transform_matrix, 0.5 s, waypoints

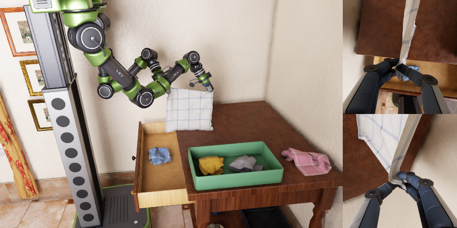R 676 57 1007, 49 44 -75, -15 89 43, 0, tips 0 -3 145, 12 4 147, -12 1 146. L 437 90 1007, 42 6 -90, -6 -99 -9, 0, tips 0 3 141, 12 -4 144, -12 -4 143. Base. Camera 258 -1309 1542, 12 89 -43, 99 -16 -5
right matrix: -0.861 -0.152 0.486 0.676 0.092 0.892 0.442 0.057 -0.501 0.425 -0.754 1.007; gripper: 0.000; thumb: 0.000 -0.003 0.145; index: 0.012 0.004 0.147; middle: -0.012 0.001 0.146
left matrix: 0.904 -0.061 0.424 0.437 -0.094 -0.994 0.056 0.090 0.418 -0.090 -0.904 1.007; gripper: 0.000; thumb: 0.000 0.003 0.141; index: 0.012 -0.004 0.144; middle: -0.012 -0.004 0.143
base: 0.000 0.000 0.000

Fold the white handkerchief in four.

right matrix: -0.863 -0.165 0.477 0.682 0.082 0.886 0.456 0.110 -0.498 0.433 -0.751 0.961; thumb: 0.000 0.027 0.124; index: 0.012 -0.022 0.132; middle: -0.012 -0.022 0.132
left matrix: 0.903 -0.019 0.429 0.440 -0.083 -0.988 0.132 0.134 0.421 -0.154 -0.894 0.961; thumb: 0.000 -0.017 0.127; index: 0.012 0.013 0.134; middle: -0.012 0.010 0.135
